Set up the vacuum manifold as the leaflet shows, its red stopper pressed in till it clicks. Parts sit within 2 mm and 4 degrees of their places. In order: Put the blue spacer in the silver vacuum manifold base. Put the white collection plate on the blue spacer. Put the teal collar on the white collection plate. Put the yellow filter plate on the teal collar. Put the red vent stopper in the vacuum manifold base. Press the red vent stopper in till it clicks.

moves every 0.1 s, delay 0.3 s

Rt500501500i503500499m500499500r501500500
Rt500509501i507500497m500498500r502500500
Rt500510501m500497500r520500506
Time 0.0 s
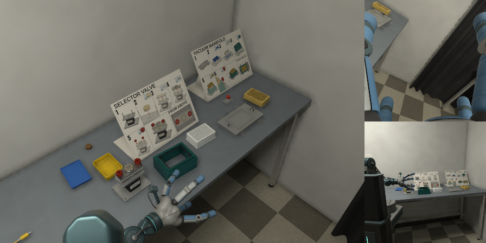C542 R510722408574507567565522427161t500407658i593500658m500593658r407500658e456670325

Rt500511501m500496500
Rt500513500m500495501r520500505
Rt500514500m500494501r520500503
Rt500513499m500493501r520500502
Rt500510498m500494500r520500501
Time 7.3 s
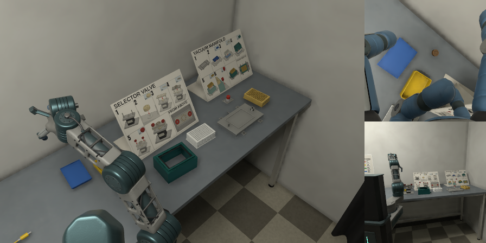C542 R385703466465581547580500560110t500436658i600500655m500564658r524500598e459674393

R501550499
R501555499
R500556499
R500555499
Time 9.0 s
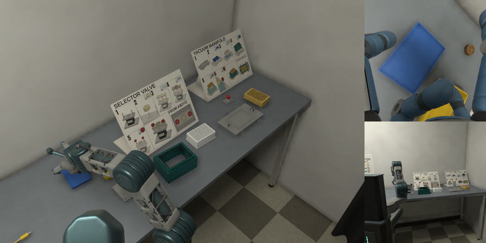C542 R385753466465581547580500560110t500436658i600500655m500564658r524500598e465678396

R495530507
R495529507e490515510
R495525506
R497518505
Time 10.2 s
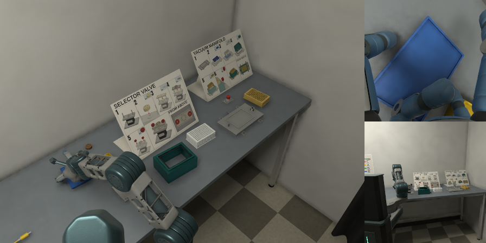C542 R382773470465581547580500560110t500436658i600500655m500564658r524500598e457686403

R500503501
R500504501499500501500
R500504500
R501504500500500500500
R500505499
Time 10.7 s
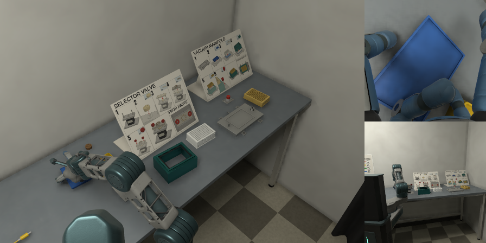C542 R382774471464581546580500560110t500436658i600500655m500564658r524500598e456687403

R500505499
R500500500
Rm500498500
hold
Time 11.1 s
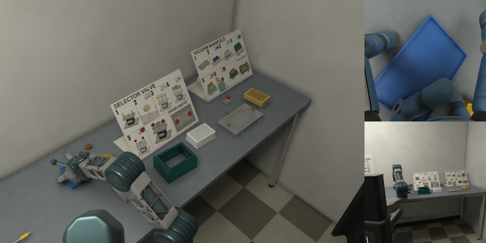C542 R382774471464581547580500560110t500436658i600500655m500565657r524500598e456687404

Rm500498500
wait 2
R500499500
R500498500
R500498500m500499500
Rm500501500
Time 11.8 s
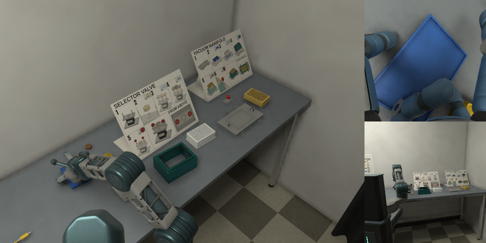C542 R382774471465581547580500560109t500436658i600500655m500564657r524500598e456687404

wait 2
Rt500511500m500488500
hold
Rt500509500
Rm500494500
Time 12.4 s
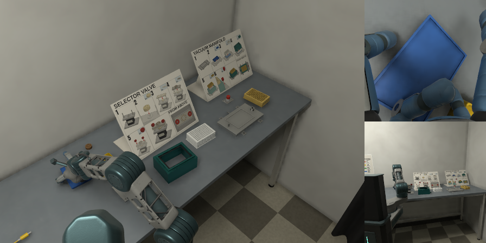C542 R382774471464581546580500560109t500436658i600500655m500563658r524500598e456687404

Rt500503500m500492500
Rt500505500m500489499
Rt500506499m500487498
Rt500508499m500486498
Rt500509498m500486497
Rt500511498m500485497
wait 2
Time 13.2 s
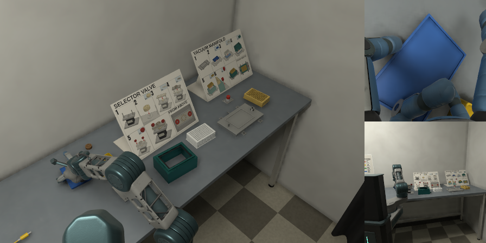C542 R382774471464581546580500560089t500446657i600500655m500553658r524500598e456687404

R501492500
R501484500
R501476499500499500500
R502472495500497500500
R505466487500493500500
R509462478500488500500
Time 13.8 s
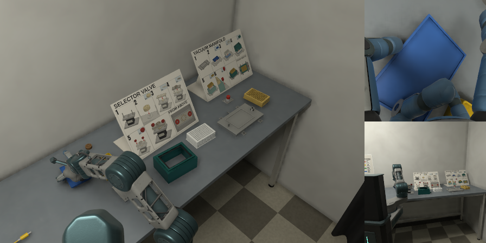C542 R382770471464581546580500561089t500446657i600500655m500554658r524500598e458685402

R512460470500483500500
R514461464500480500500
R516462461499478500500
R516464459499478500500
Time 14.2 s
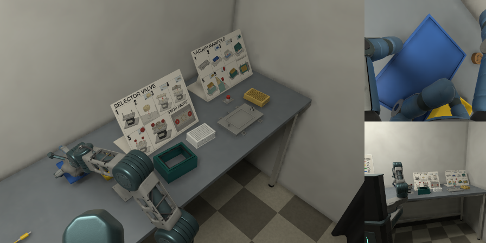C542 R385755464459581542571500570089t500446657i600500655m500554658r524500598e469677397

R516466459499477500500
R516468457499477499500
R517469456500478499500
R517470455500478500500
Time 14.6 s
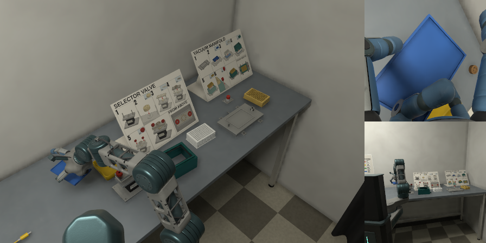C542 R391739447447581527546500589089t500446657i600500655m500554658r524500598e486671390

R518472454499478500500
R518475454499480499500
R515480458499484499500
R512486464499488500500
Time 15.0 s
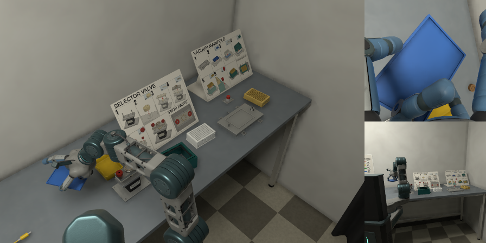C542 R398726428442581510515499599089t500446657i600500655m500554658r524500598e497669383

R509492474499492500500
R506496483
R503499490499498499500
R502500494
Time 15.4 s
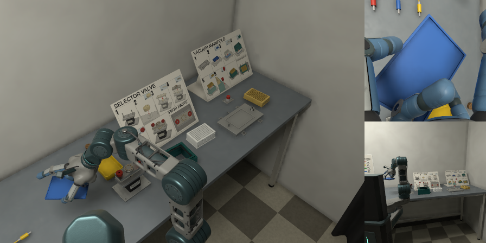C542 R404719411441581498495499600089t500446657i600500655m500554658r524500598e503668379

R501500498499499500500
hold
hold
R500499500
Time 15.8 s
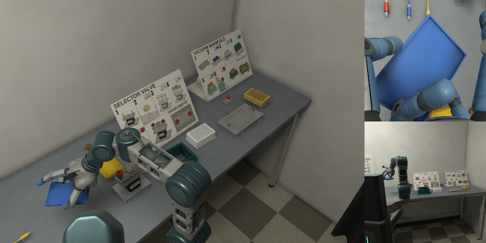C542 R405718407442581496492500600089t500446657i600500655m500554658r524500598e504668378

hold
B500500496
B501500490
B501500482
